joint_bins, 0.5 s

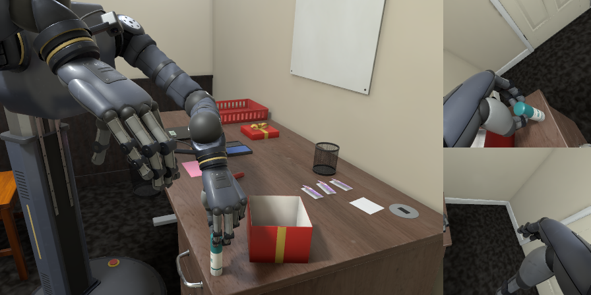R joints 93 72 -81 115 -110 74 -134, 529 -319 329, 0 0 -100, 100 0 0, 96, tips 15 -12 123, 21 106 124, 4 106 125, -13 107 122, -28 104 102. L joints 53 3 -67 76 36 -63 22, 559 -126 96, 0 0 -100, -73 68 0, 18, tips 15 -29 124, 24 -62 126, 6 -62 125, -10 -40 60, -21 -40 55. Torso joints 685. Camera 792 -617 503, -39 85 -37, 91 42 1

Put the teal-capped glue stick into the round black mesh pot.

128 128 128 128 128 128 128 255 128 128 128 128 128 128 128 128 128 128 128 128 128 128 128 142 134 140 152 134 97 139 7 128 128 128 128 128 128 128 128 128 128 127 127 128 127 126 128
